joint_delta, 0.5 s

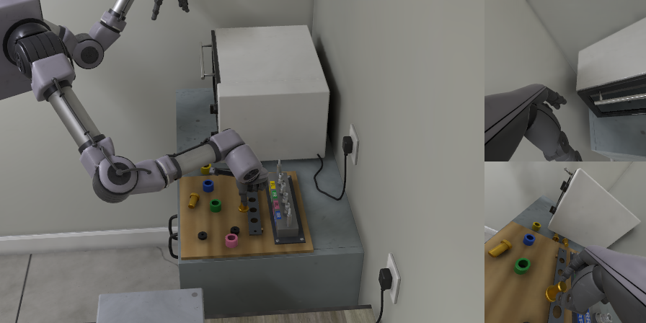R joints 1 51 91 78 -65 -46, 448 -484 77, -2 2 -100, 75 66 0, 5, tips 14 32 124, 22 60 126, 5 43 69, -11 40 61, -27 38 55. L joints 44 -13 97 -14 -103 -2, 616 192 327, 0 0 -100, -100 0 0, 96, tips 15 12 123, 26 -105 124, 5 -106 125, -16 -106 122, -40 -102 103. Torso joints 697. Base. Camera -442 -1766 1354, 45 66 -59, 82 -57 0

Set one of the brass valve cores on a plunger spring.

R681470326441439595495t502508498i499492498m500501496r500501497l500501498 B500500500
